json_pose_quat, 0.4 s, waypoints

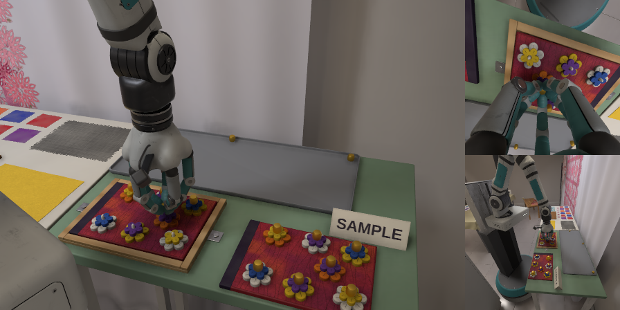R 405 91 53, 0 0 -100, 27 96 0, 8, tips 0 -12 146, 11 -4 147, 7 10 146, -8 10 146, -12 -4 147. Base. Camera 65 -366 491, 63 56 -53, 65 -76 -3
{"arm": {"position": [0.405, 0.091, 0.053], "rotation": [0.000, -0.138, -0.990, -0.001], "gripper": 0.008, "thumb": [0.000, -0.012, 0.146], "index": [0.011, -0.004, 0.147], "middle": [0.007, 0.010, 0.146], "ring": [-0.008, 0.010, 0.146], "little": [-0.012, -0.004, 0.147]}, "base": [0.000, 0.000, 0.000]}

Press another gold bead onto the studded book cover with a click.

{"arm": {"position": [0.406, 0.091, 0.045], "gripper": 0.000, "thumb": [0.000, 0.001, 0.138], "index": [-0.011, 0.004, 0.130], "middle": [-0.005, -0.007, 0.133], "ring": [0.005, -0.008, 0.132], "little": [0.011, 0.003, 0.130]}}
